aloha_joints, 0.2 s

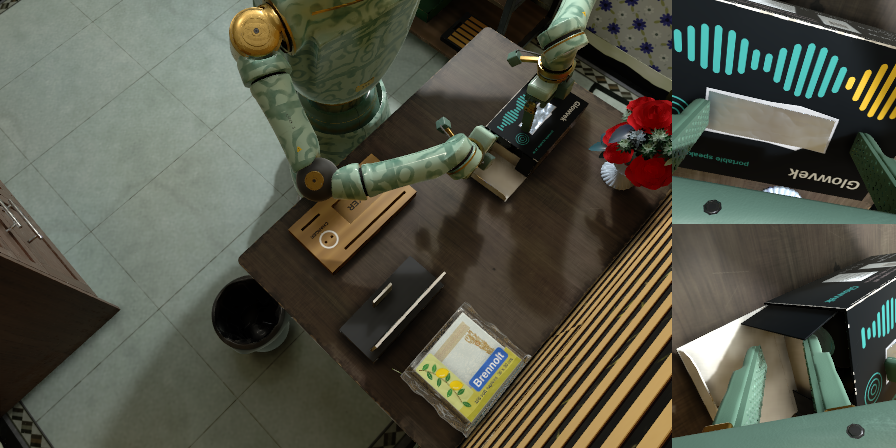R joints 79 13 -70 86 112 -80 72, 506 102 807, -17 65 -74, -18 72 67, 30. L joints 91 54 -71 116 119 -121 115, 516 252 852, 14 3 -99, -25 97 0, 110. Torso joints 178. Base. Camera 850 -461 1857, -34 15 -93, 55 83 -6
[1.593, 0.944, -1.234, 2.030, 2.070, -2.106, 2.002, 1.00, 1.383, 0.218, -1.215, 1.503, 1.946, -1.401, 1.262, 0.27, 0.178, 0.000, 0.000, 0.000]

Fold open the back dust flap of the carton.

[1.581, 0.944, -1.234, 2.028, 2.055, -2.097, 1.996, 1.00, 1.418, 0.108, -1.190, 1.261, 1.998, -1.438, 1.138, 0.27, 0.178, 0.000, 0.000, 0.000]
